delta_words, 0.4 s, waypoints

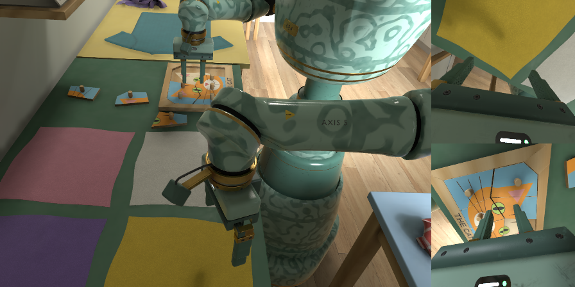R -43 489 874, 0 100 1, -100 0 -4, 41. L 37 443 313, 1 100 0, -35 0 94, 110. Base. Camera 1307, 3 65 76, 100 -5 0

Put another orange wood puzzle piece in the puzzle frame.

R left 10 near 23 ccw 16 L right 0
